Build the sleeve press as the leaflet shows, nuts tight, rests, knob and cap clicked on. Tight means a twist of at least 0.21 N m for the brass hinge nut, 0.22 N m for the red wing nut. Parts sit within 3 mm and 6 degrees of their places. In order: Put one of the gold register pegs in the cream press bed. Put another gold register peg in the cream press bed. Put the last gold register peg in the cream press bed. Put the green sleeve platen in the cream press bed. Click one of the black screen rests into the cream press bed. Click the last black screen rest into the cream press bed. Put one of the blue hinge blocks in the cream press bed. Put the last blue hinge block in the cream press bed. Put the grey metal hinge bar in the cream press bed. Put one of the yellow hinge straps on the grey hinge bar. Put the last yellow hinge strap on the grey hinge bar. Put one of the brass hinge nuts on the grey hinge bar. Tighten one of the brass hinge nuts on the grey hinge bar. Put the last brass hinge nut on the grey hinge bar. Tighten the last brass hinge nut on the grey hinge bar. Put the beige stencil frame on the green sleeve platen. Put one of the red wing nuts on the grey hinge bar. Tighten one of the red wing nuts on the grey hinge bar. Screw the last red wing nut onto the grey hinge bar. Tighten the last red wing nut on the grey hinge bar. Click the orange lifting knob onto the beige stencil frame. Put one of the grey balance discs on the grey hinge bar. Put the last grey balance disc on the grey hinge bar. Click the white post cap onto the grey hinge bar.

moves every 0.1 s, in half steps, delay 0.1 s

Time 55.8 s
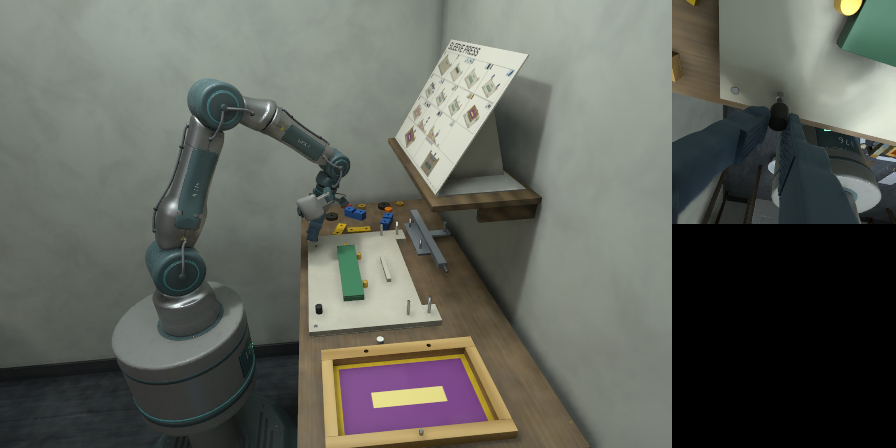C528 R473659522467594494508496400015e429542481

R500504500
hold
hold
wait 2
R498496496
R500496494
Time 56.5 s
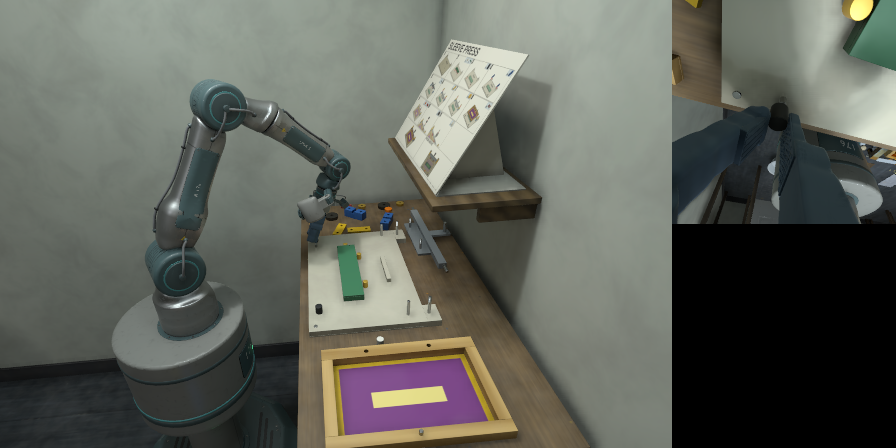C528 R473660522467594494508496400015e430543482

hold
R498498496
hold
R498498498
R500500498
R498506498
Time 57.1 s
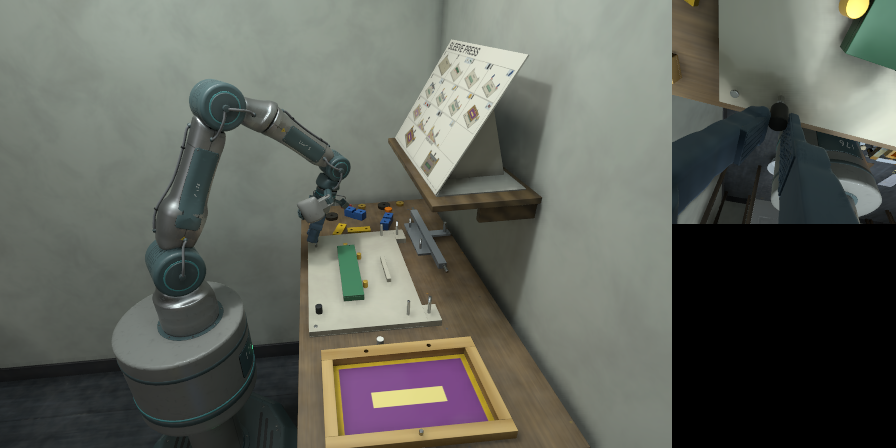C528 R473660522467594494508496400015e430543482

R498508498
R498510498
R498508498
R498510498
R498510498
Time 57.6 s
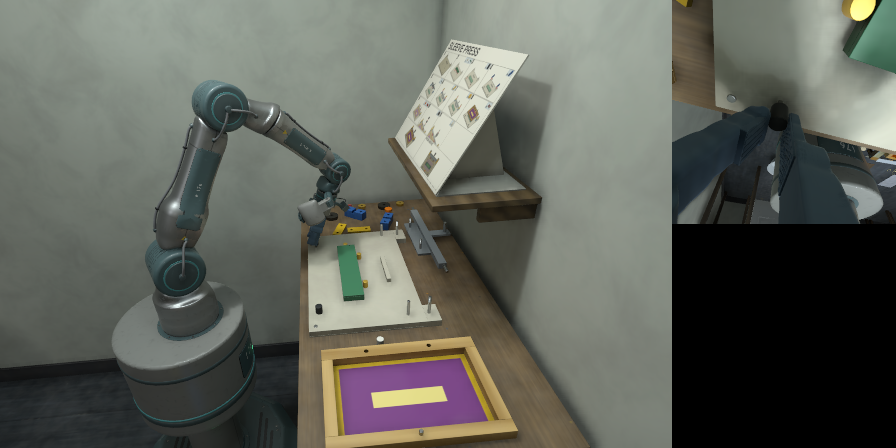C528 R473662522467594494508496400015e431544483

R498510498
R498506498
R498502498
hold
hold
R498506498
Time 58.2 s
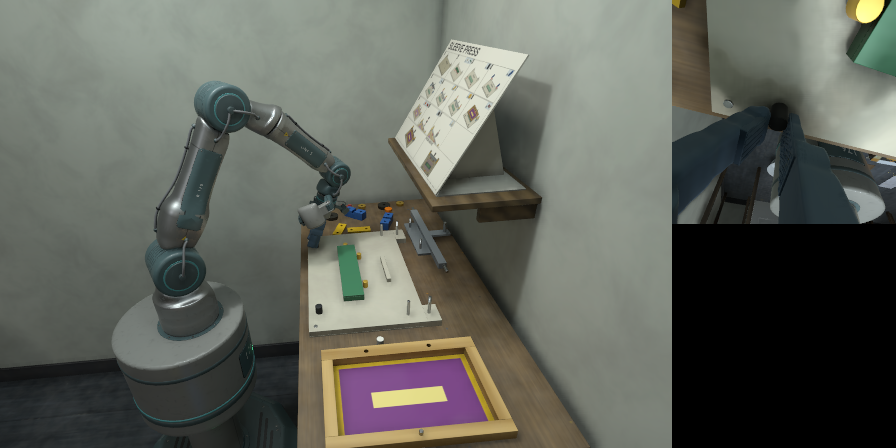C528 R473664522467594494508496400015e432544484

R498512498
R498516498
R498520498
R498524498
R498526498
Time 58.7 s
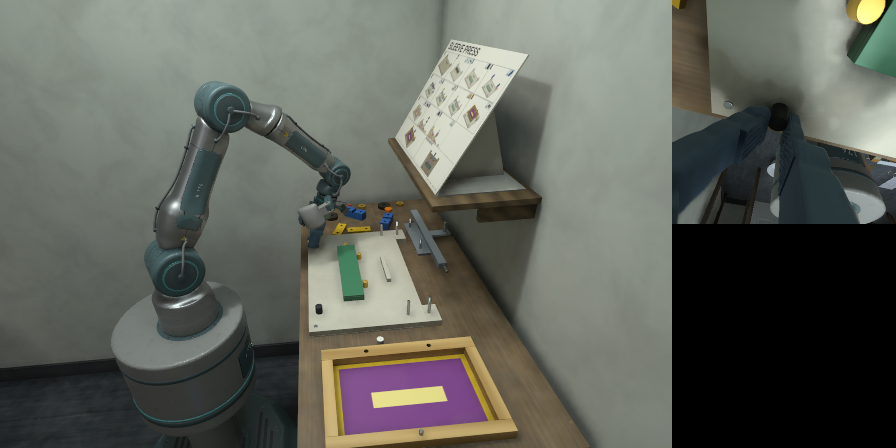C528 R473665522468594494508497400015e433544484

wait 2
R498518498
R498510498
R498504498
R498498498
R498496498
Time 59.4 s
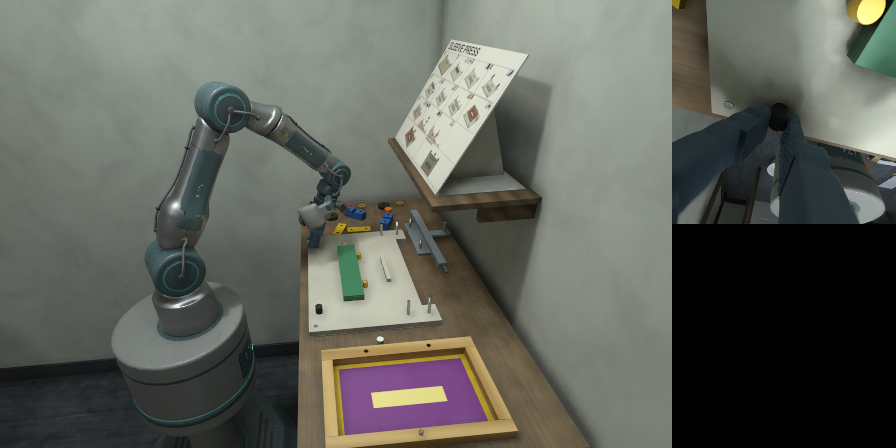C528 R473665522467594494508496400015e433545484

hold
hold
R498498498500500500515
hold
R498498496
R500496494
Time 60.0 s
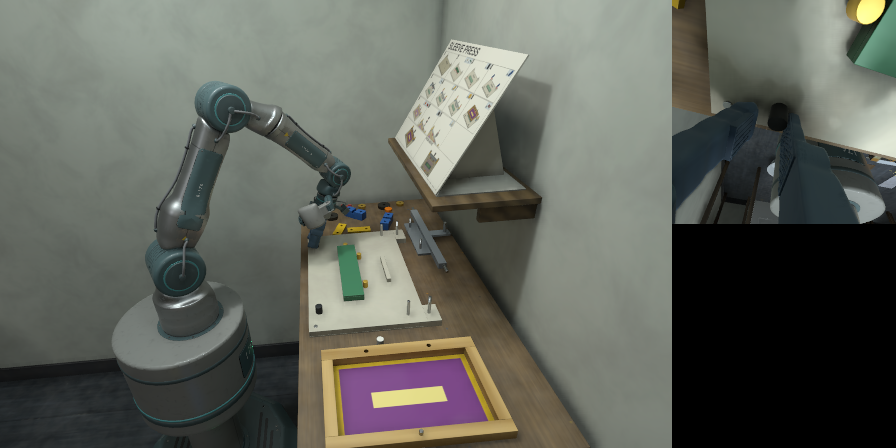C528 R473665522467594494508496400030e432544484

R504482496
R510466500
R514462508500504498500
R520472518500510498510
R533484539500518498500
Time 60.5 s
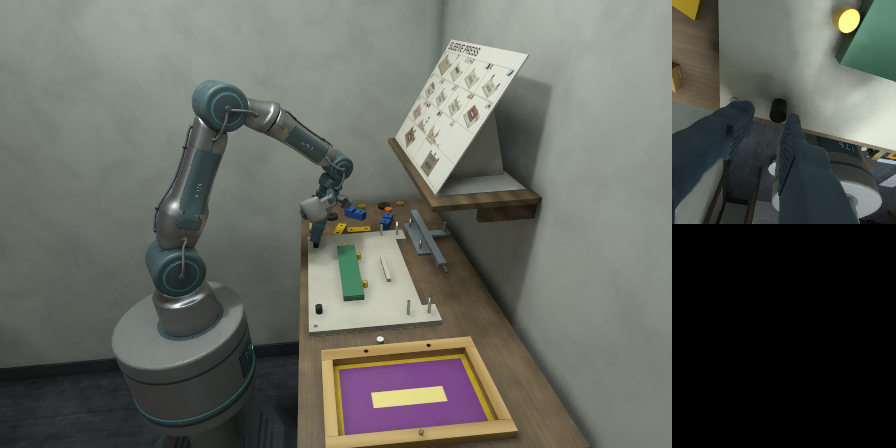C528 R476659523468595495505496400030e432544483

R547494564502526498500
R558500583502532496500
R561500593501536496500
R562502596503538495500
R563502597503538495500
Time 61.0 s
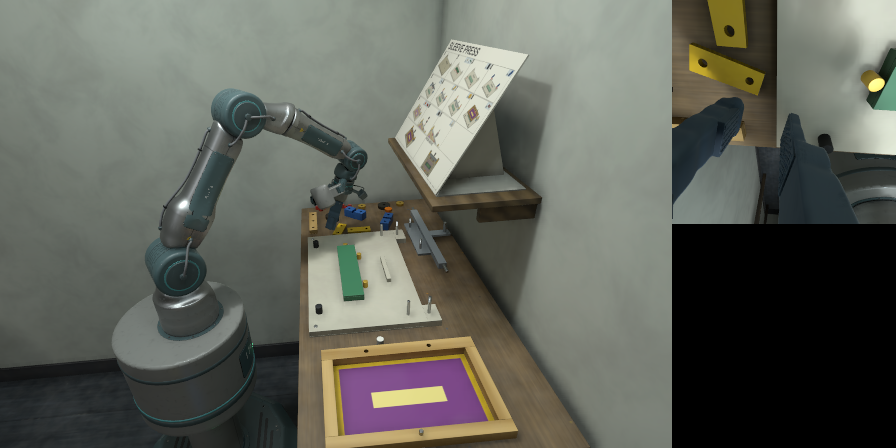C528 R489658542470595503480496402040e439550490

R563502595503536495500
R563502595504536494500
R561504593504536494500
R557504587503534494500
R545504569502526496500
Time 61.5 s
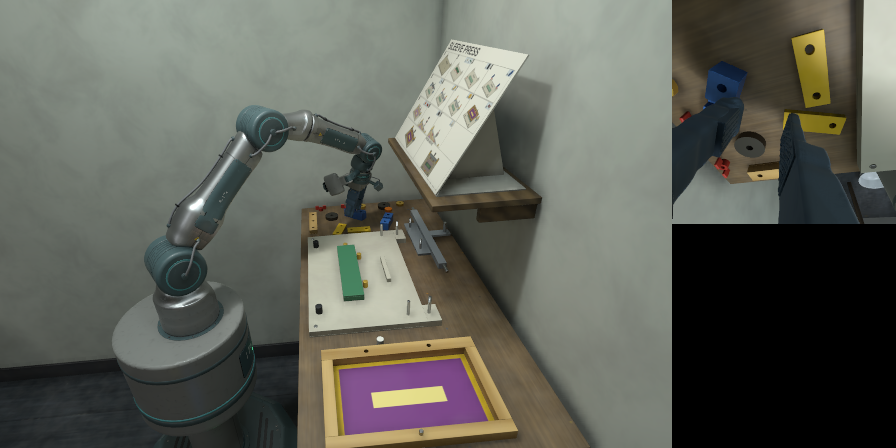C528 R505660566476596512450499414040e450563501

R532502548502518496500
R516500523502510496500
R505498506
R499496498
hold
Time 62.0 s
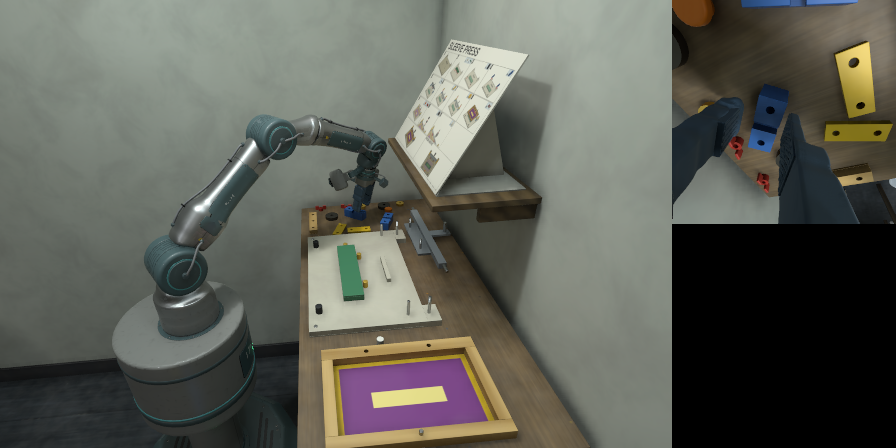C528 R511661575480597516440501420040e454570507

R499500498
R496518501
R492536503501502502500
R489540505
R491530504
R495516504
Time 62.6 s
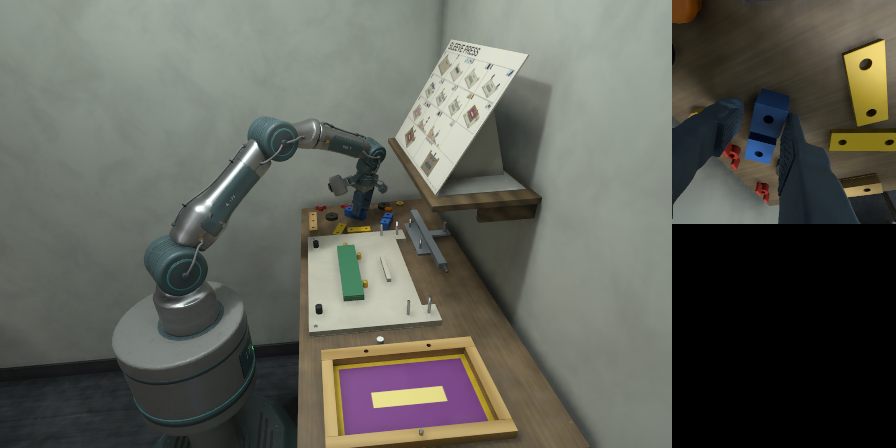C528 R510667576479596516440500420040e455572508

R500506503
hold
R497498500
R496498498500500500483
hold
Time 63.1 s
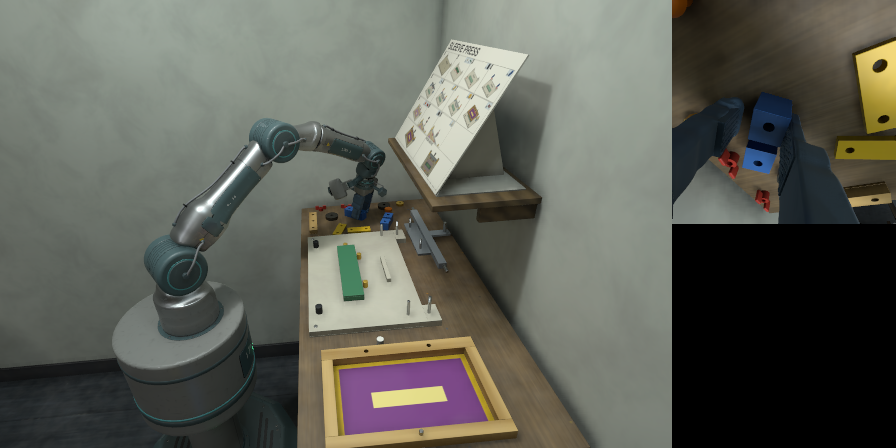C528 R510670577479596516440501420040e455573509

hold
hold
hold
hold
R499486498499502498490
R500476497499508498500
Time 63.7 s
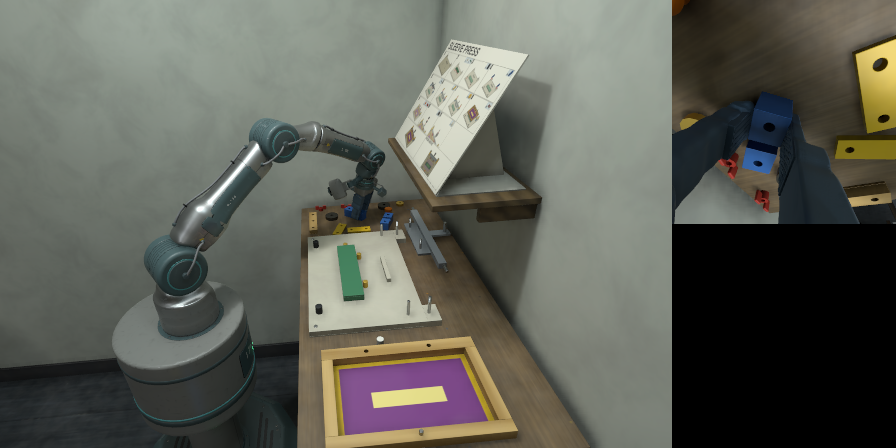C528 R510670577479596516440500420029e455573509

R500474497502526499500
R503478495503544500500
R506480492501558501500
R511480485500566500500
R514480478500570500500
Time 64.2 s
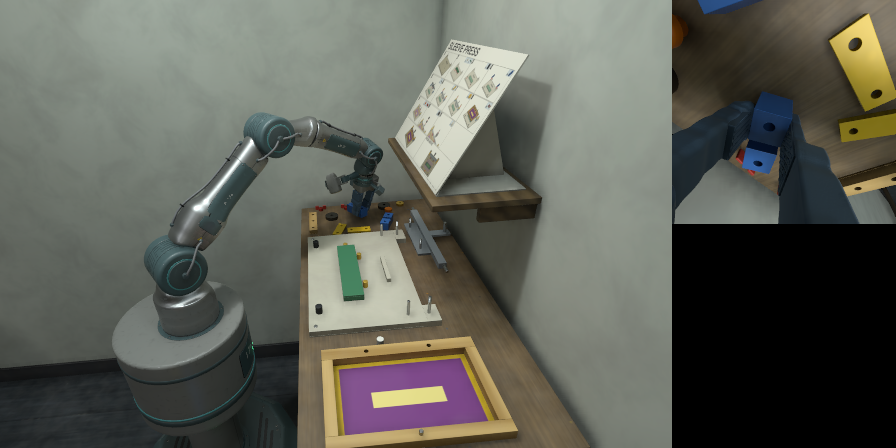C528 R511665577485596521420500440029e452568506

R515476472501572498500
R519474469500572500500
R521474466500570500500
R523474462500570500500
R526472458502570500500
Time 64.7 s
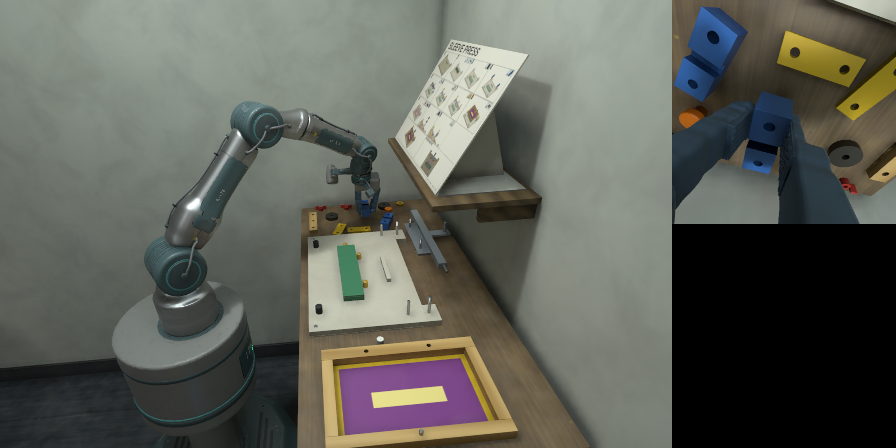C528 R516660569502596526400500506029e446557497

R526470454502570500500
R526472451500568500500
R527472452500568500500
R529472451500568500500
R529474448499570498500
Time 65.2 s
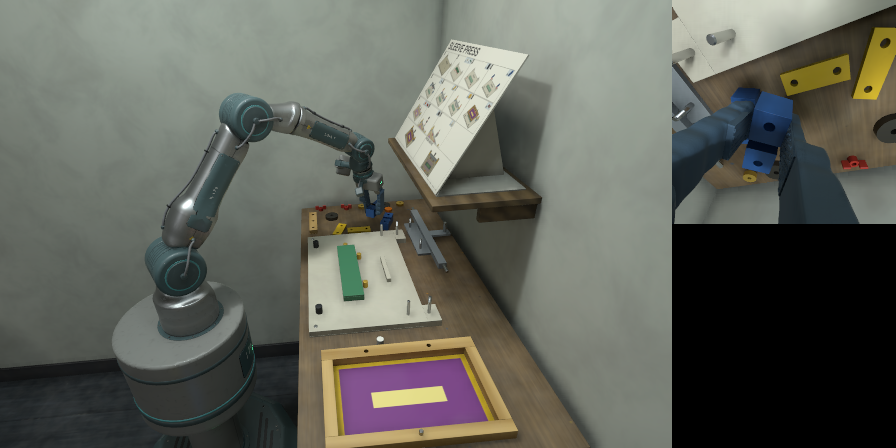C528 R523654559515596522419499559029e442553493

R527476448499570499500
R527478450500568500500
R528482451500566500500
R522488457500560500500
R517492466499550497500
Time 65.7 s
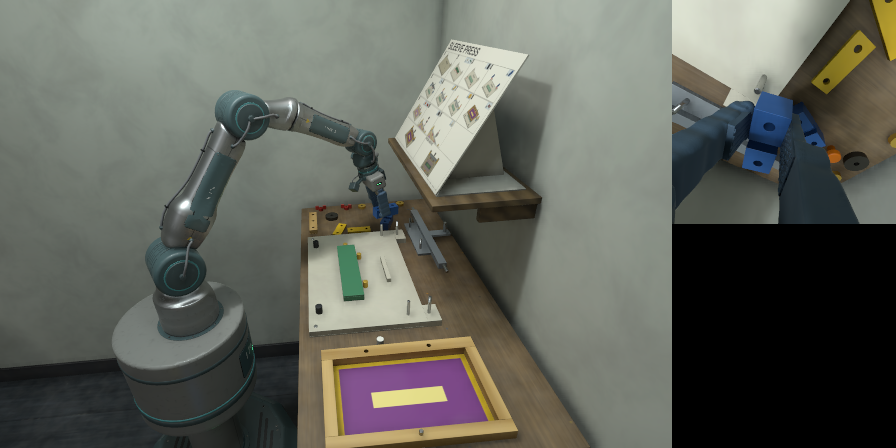C528 R531649546525596510467499595029e441551490

R509502477498530498500
R503510490500514500500
R498510496500504500500
hold
hold
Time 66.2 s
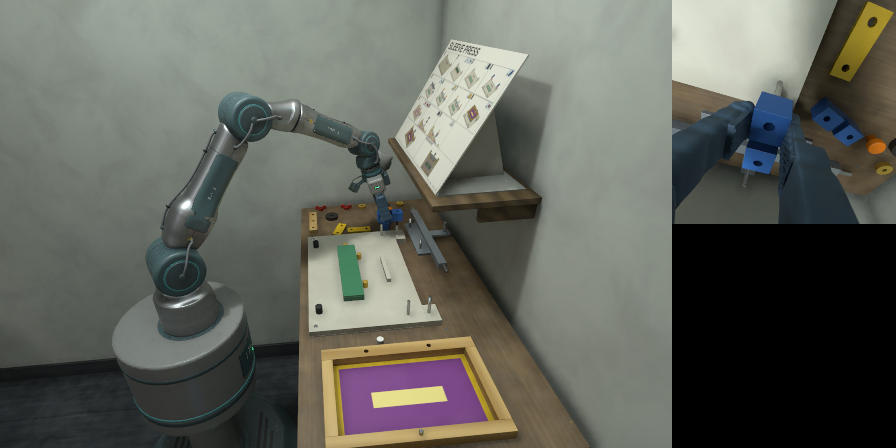C528 R533651541526596503492499600029e443552490

hold
hold
R498498500
R498500500500500498500
R498504500
R498506498
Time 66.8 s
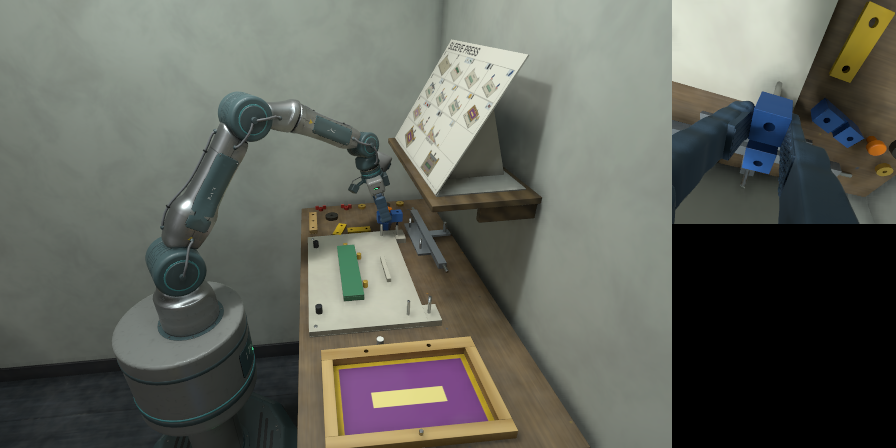C528 R533652542527596503492500600029e442552490

R498508498
R498508498
R498508498
R498508498
R498508498
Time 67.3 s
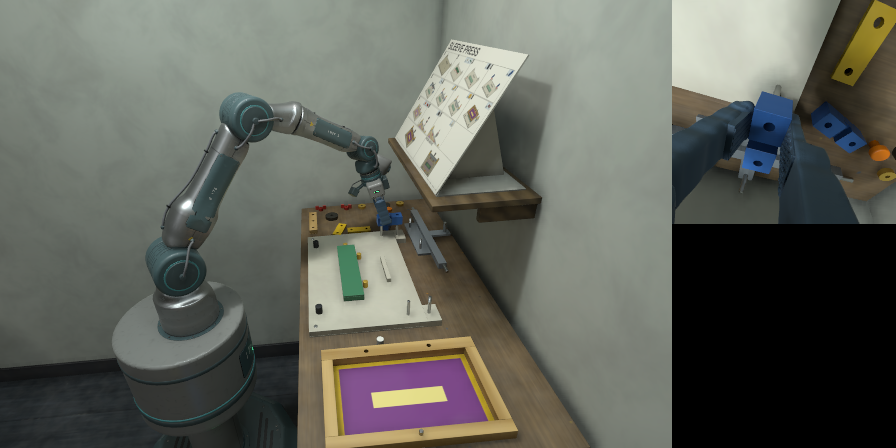C528 R533655542527596503492500600029e443553491

R498508498
R498508498
R498508498
R498508498
R498506498
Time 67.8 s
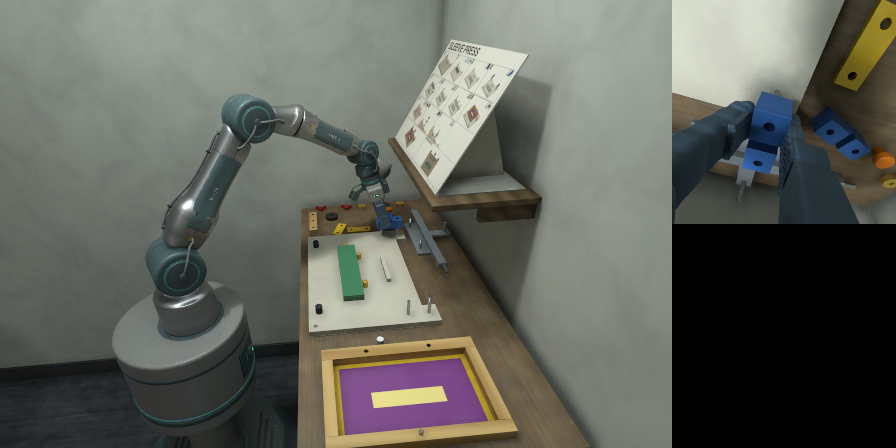C528 R533658542527596503492500600029e444553491

R498506498
R498508498
R498508498
R498508498
R498508498
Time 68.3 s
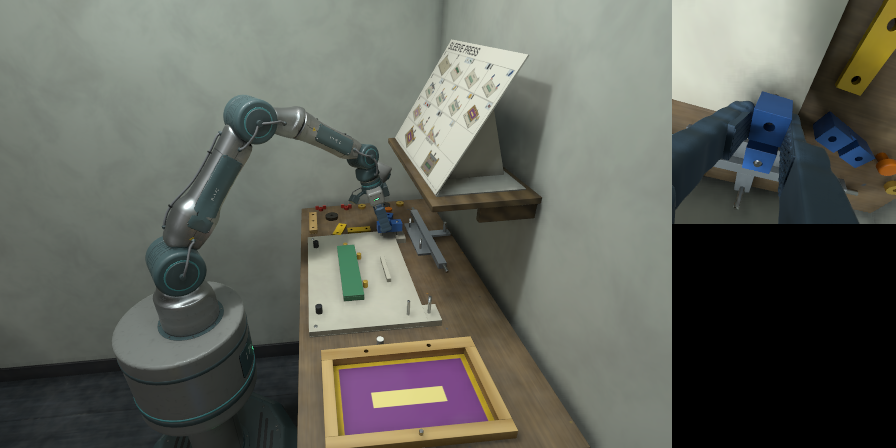C528 R533661542527596503492499600029e445554492

R496508498
R496508498
R498508498
R500508498
R498508498
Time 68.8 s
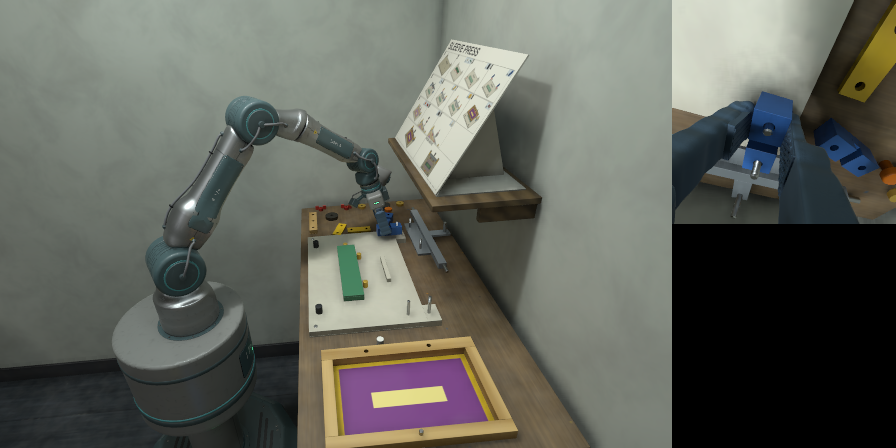C528 R533664542527596503492500600029e446555493

R498504498
hold
hold
R498496500500500500511
hold
hold
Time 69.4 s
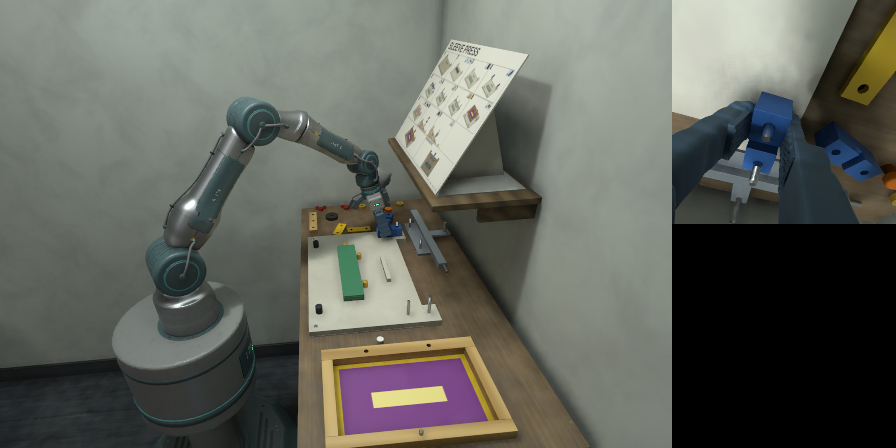C528 R533665542527596502492500600034e446556493

R496494502
R492478501
R488462499
R488456497500498498500
R488462497500492498500
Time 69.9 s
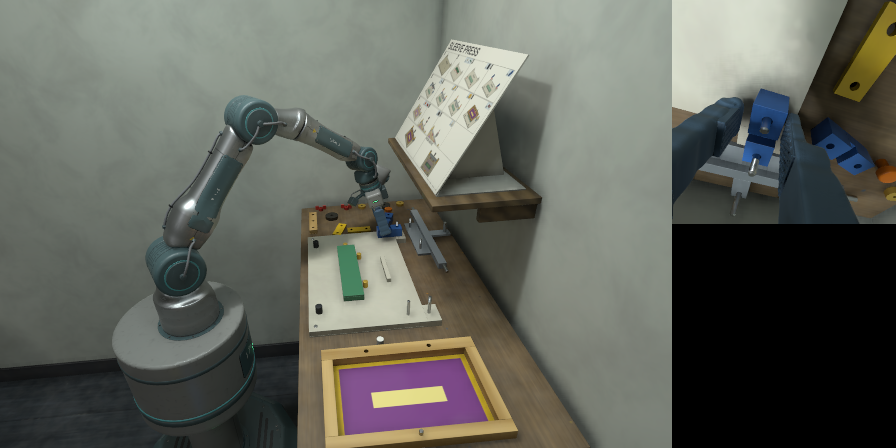C528 R532661542527596503492500600040e445554492

R492468503500476496500
R493474509500460496500
R497478520501446494500
R499480529502440492500
R502488537505438491500
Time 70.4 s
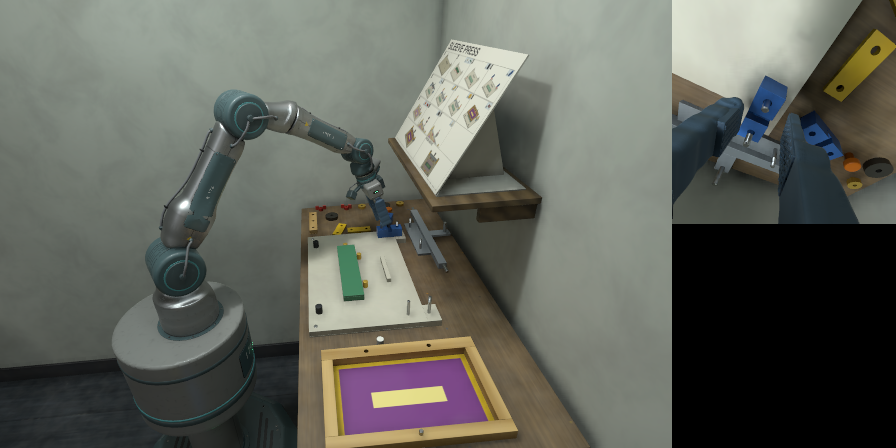C528 R530654544529595510466500594040e440550489

R502494541506438492500
R504504545506440494500
R505512548505440494500
R504522547507442496500
R503524543509446495500
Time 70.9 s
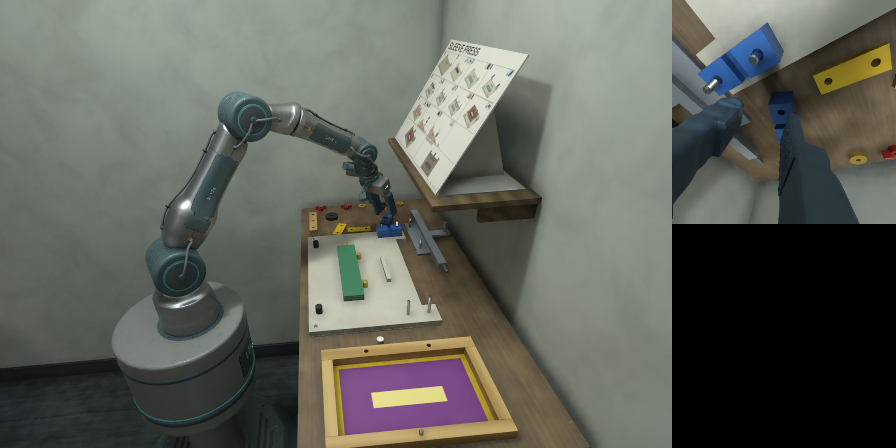C528 R531654556524593529422501563040e444552490

R503522534508456497500
R503518523505468497500
R500508511504482498500
hold
hold
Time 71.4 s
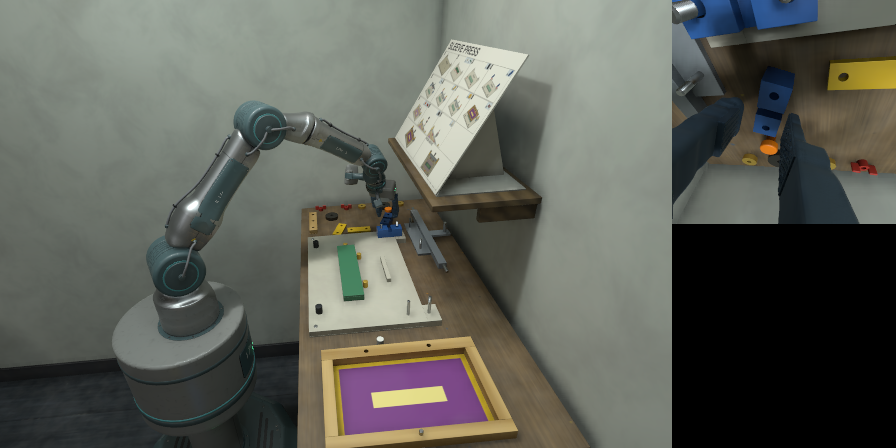C528 R532660564515590540406501533040e450558492

hold
R503518508
R505536515498500501500
R506544517
R507530513
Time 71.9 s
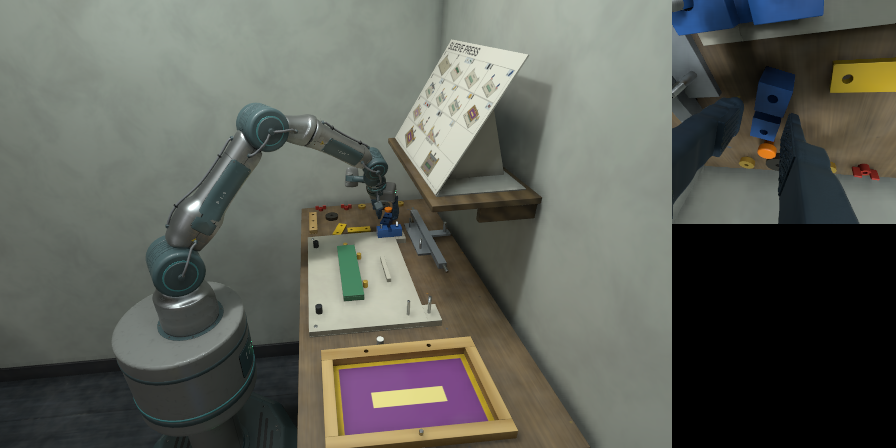C528 R533665566514591540405500533040e453562495

R504516505
R503506501
hold
hold
R499496498502500499483
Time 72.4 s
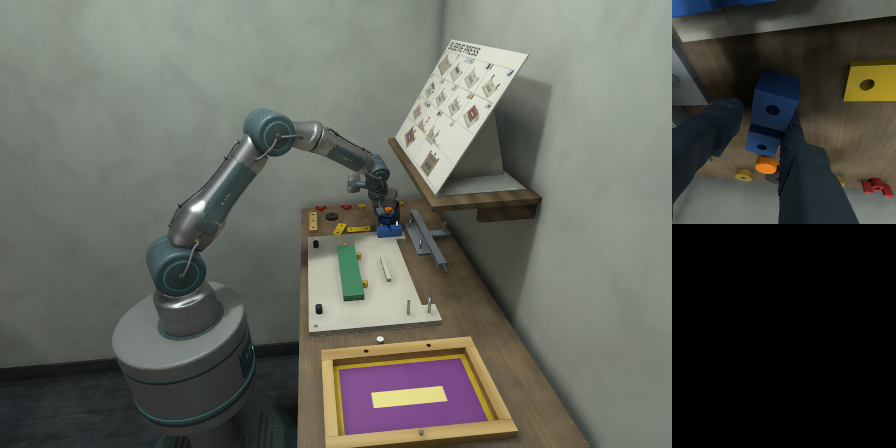C528 R534669567514591539405500533040e455564496

hold
hold
hold
hold
hold
R499474496500506500490
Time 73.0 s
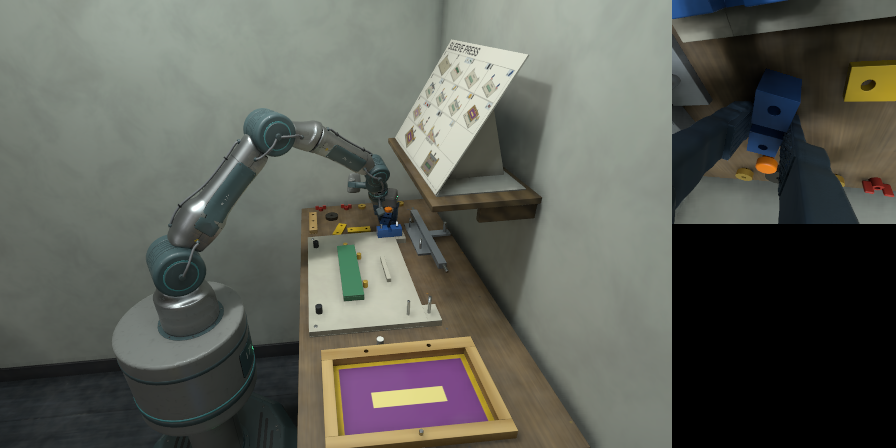C528 R534669567514590540405500533029e455564496

R501450489500514500500
R502426465500526500500
R502418436500538500500
R505424407500544500500
R505440389500544500500
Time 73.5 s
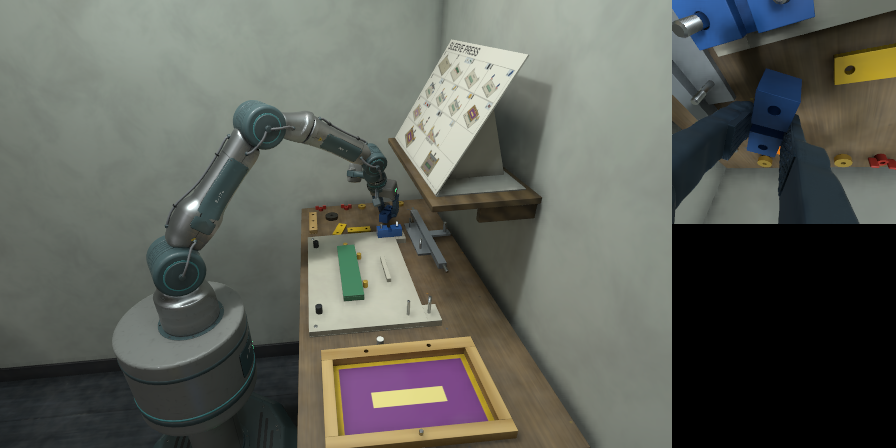C528 R535657561521590537413500549029e448556491

R508460378499542498500
R509470373497540500500
R507480371497540500500
R509486369499540501500
R508492368499538502500
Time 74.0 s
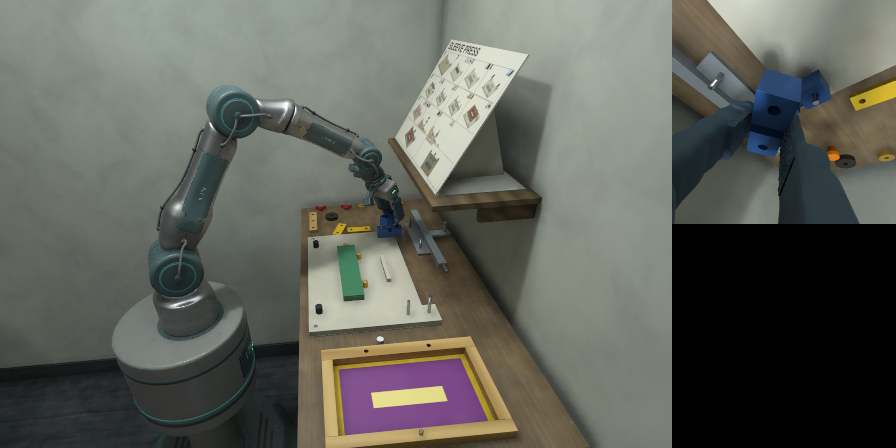C528 R538646527534590526439500580029e437544475

R510494367498536499500
R510498368498536499500
R511500369498534499500
R511502370497532501500
R511502369497530501500
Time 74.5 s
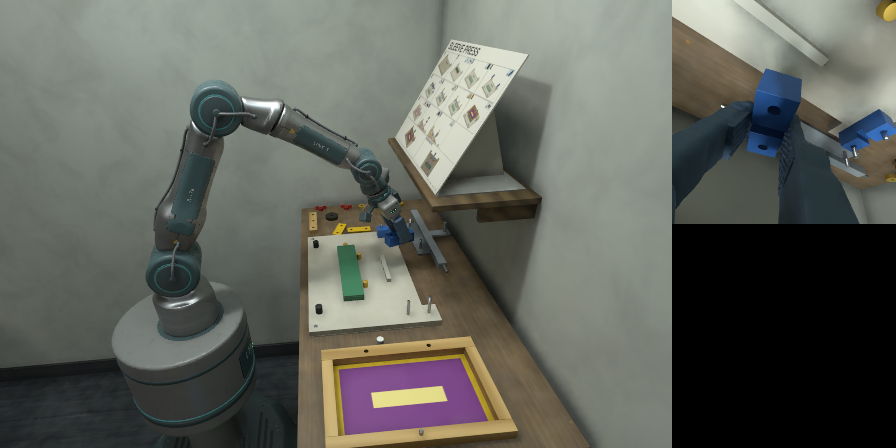C528 R541646497540590516465499594029e433541467

R511504368498528499500
R512504369498526500500
R513504372498522500500
R515502375498516500500
R513502387498510500500
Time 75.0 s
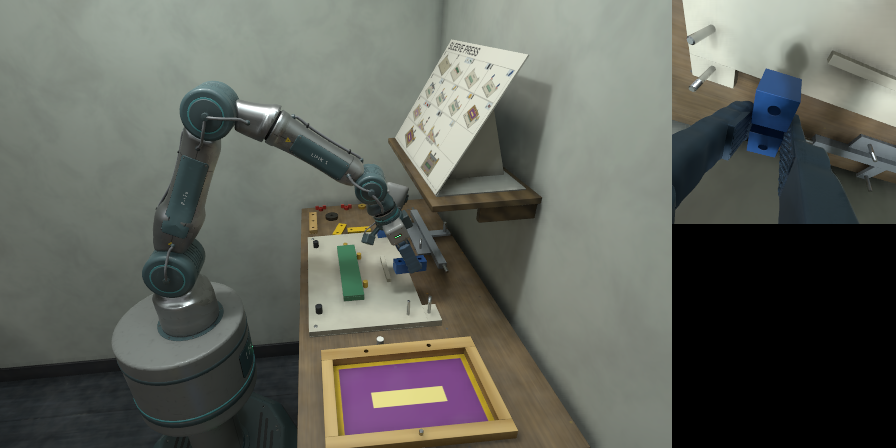C528 R544647464542591506488499599029e434541458

R509502406498506500500
R503508442498504500500
R501514474
R500510494
hold
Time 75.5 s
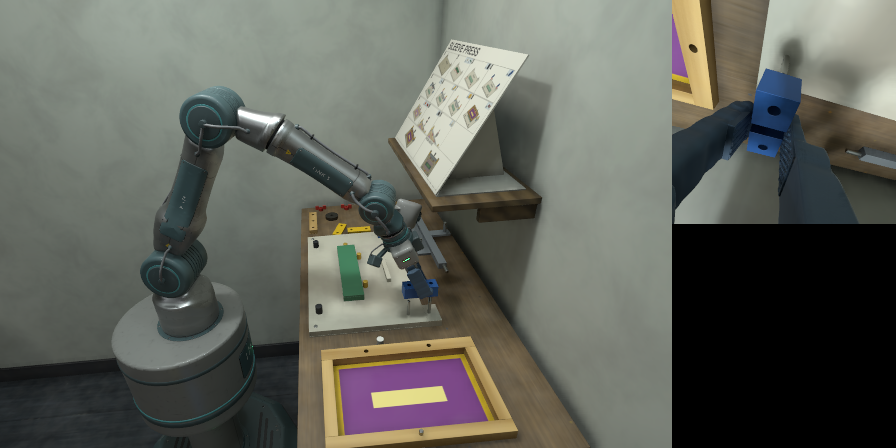C528 R546650444542591503493500600029e437543451

R498496500
hold
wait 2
R498496504
hold
R498496504
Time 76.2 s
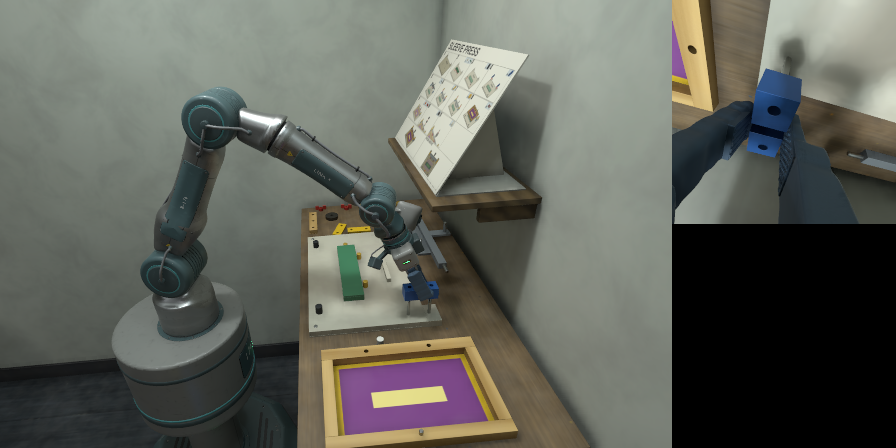C528 R547650444542591503493500600029e437543451

hold
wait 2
R498498500
R498500500
R496504500
R496506500
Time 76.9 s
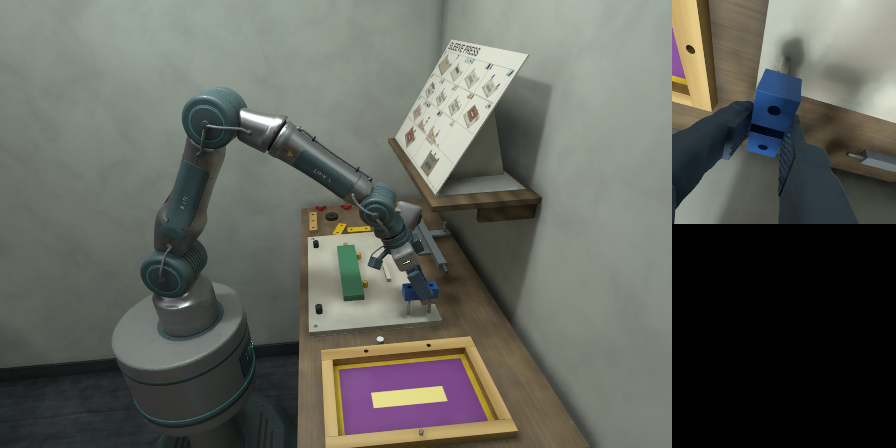C528 R547651444542591503493500600029e438543451

R498508502
R498508502
R498508502
R498508500
R498508500
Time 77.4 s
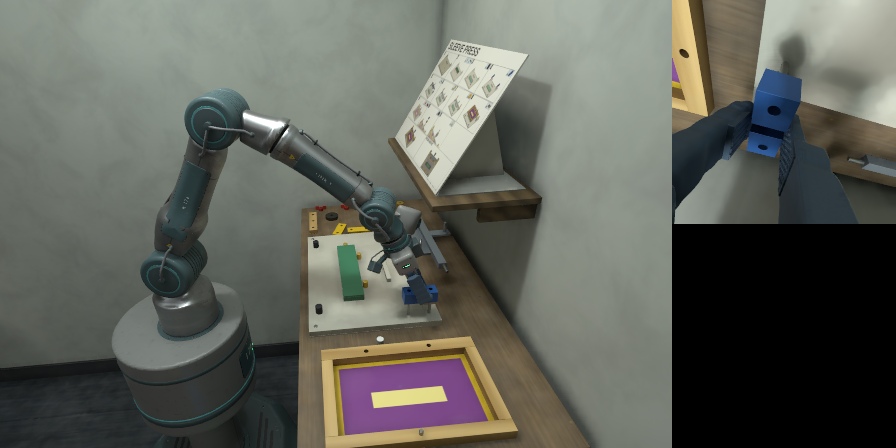C528 R547654444542591503493500600029e439544451

R498510500
R496508500
R496508502
R498508502
R498508502
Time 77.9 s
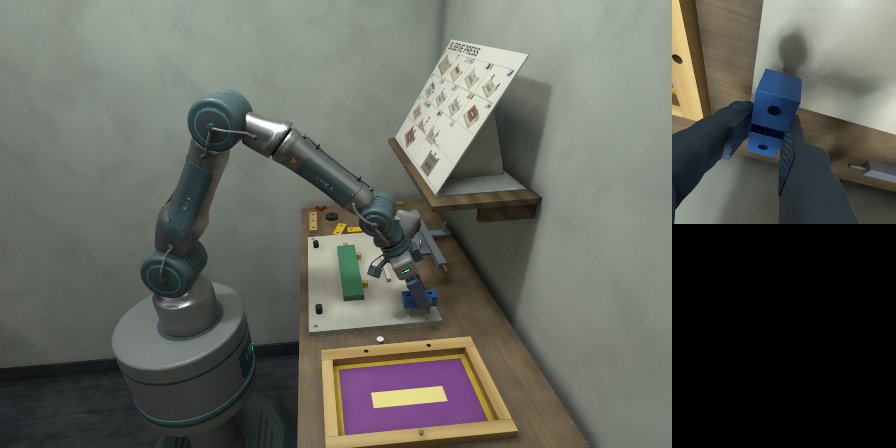C528 R546657444542591503493500600029e440544451

R498508500
R498508500
R498508500
R498508500
R498508502
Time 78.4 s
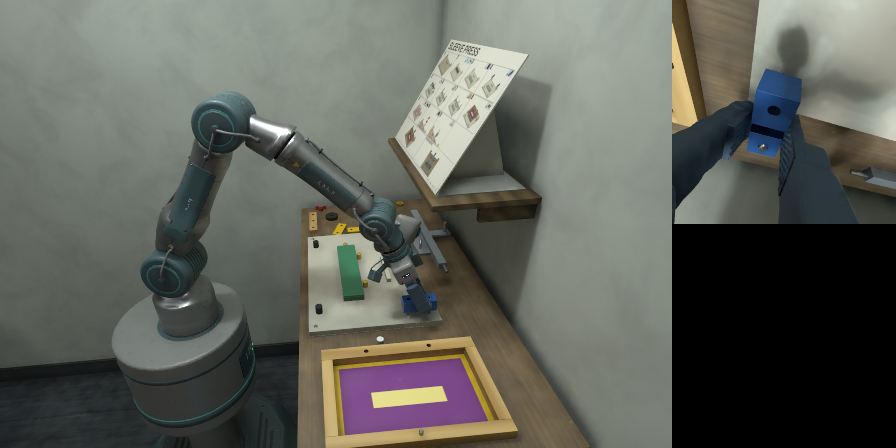C528 R546660444542591503493500600029e442545451

R498510502
R498510502
R498508500
R498508500
R498508500
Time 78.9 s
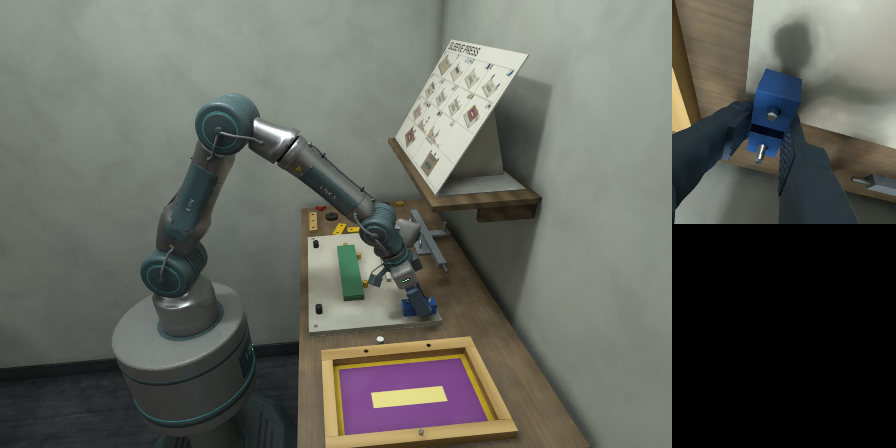C528 R547663444542591503493500600029e444546451

R498506500
R498502502
hold
hold
R498500502500500500511
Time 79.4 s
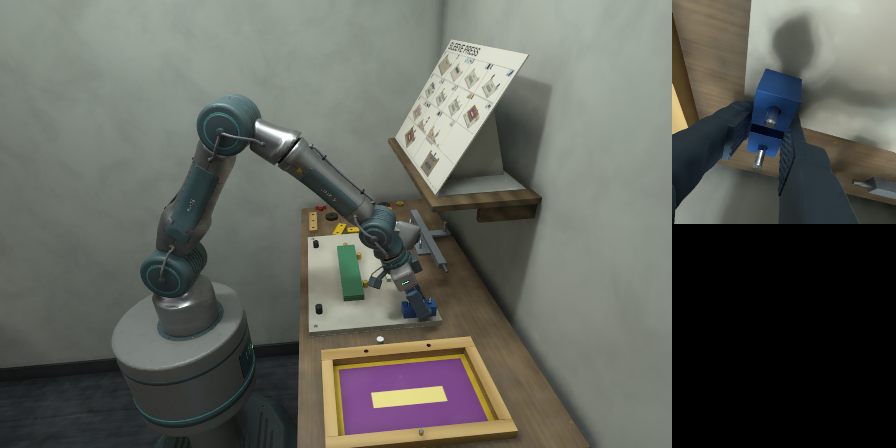C528 R547664444542590503493500600029e444547451

hold
R498500504
R498494504
R490478503
R482460501
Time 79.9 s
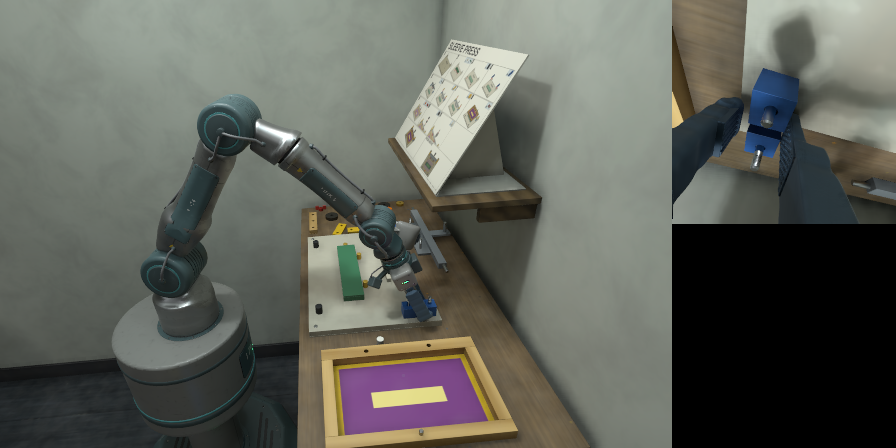C528 R546664445542591503493500600040e444547451

R476446504500496498500
R477440516500490496500
R484436547500476494500
R494432580501460490494
R502440604502452488500
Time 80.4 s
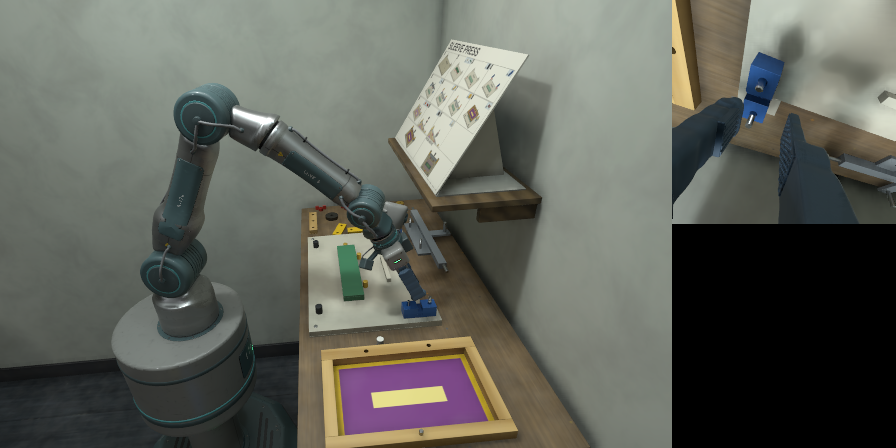C528 R542648454545589510477501597039e432540453

R506452615504448484500
R509470623508448486500
R510482624510448485500
R512494628512448486500
R512504628511448486500
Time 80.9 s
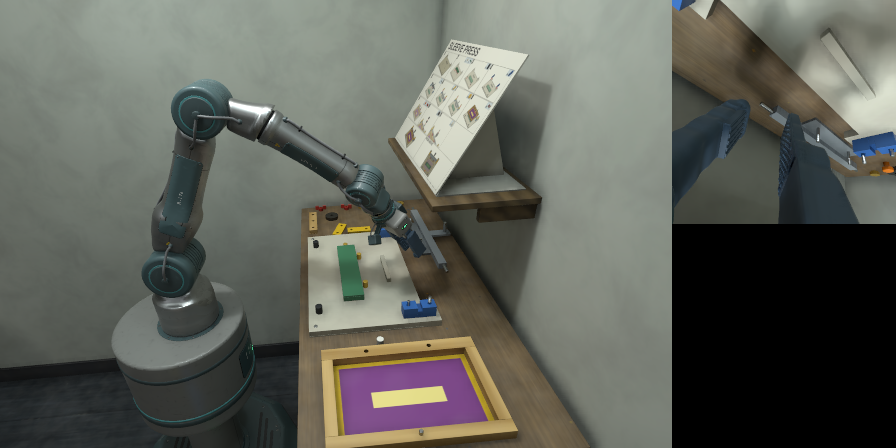C528 R544642481546582533440502580034e431540457

R515518628512450489500
R514528625513450491500
R515538623515452493500
R519544619513452494500
R523550614512452497500
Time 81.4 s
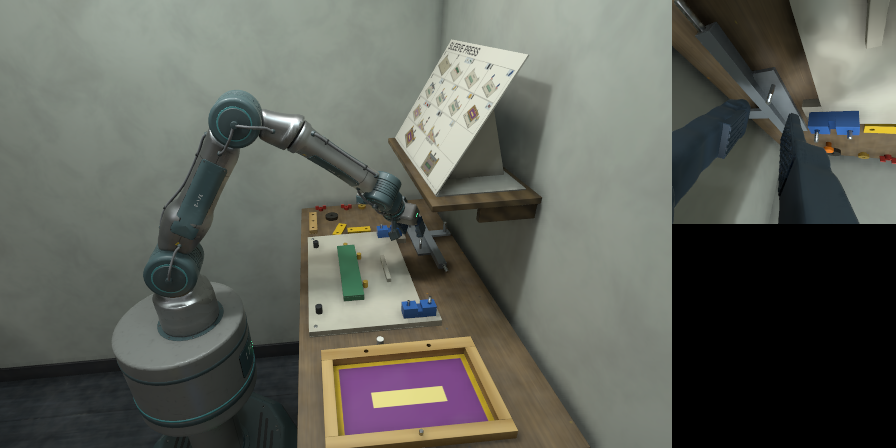C528 R548649516530574560410501544034e449550465

R528550605512452497500
R536546592511456497500
R542536578510458498500
R545522559510462499500
R543512544508466500500
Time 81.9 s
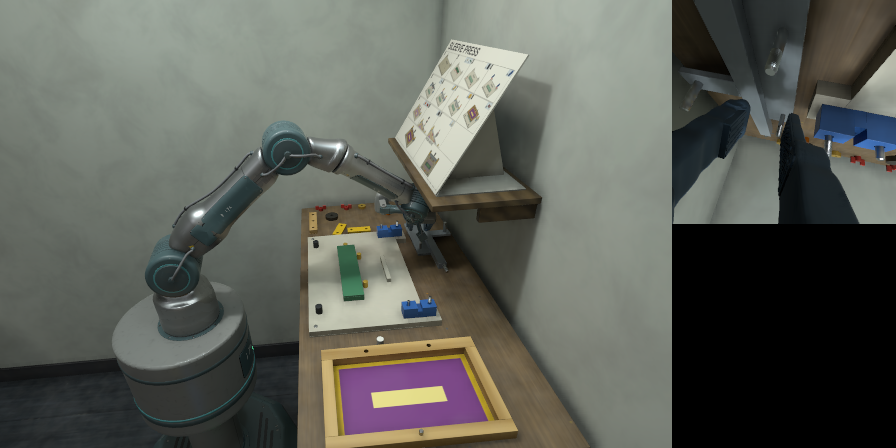C528 R556659538507569572400501509034e467567472

R533502527506476499500
R522496516506486500500
R510494504504494500500
hold
hold
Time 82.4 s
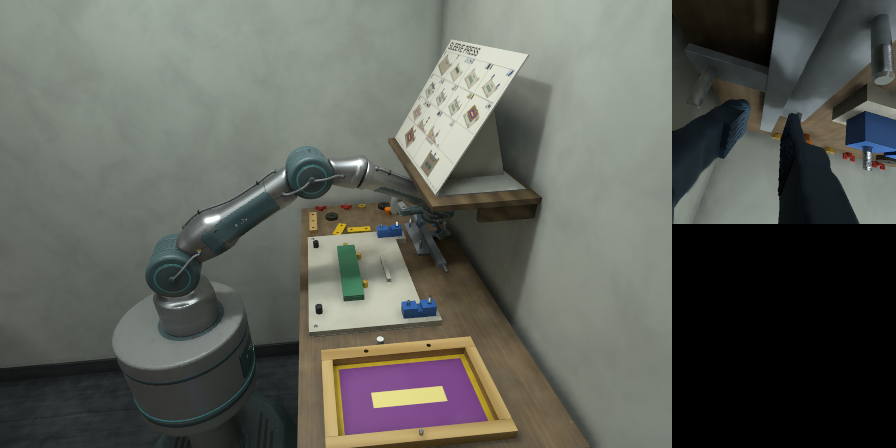C528 R563660543494566575400500493034e479584475

hold
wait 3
R498496496
hold
hold
hold
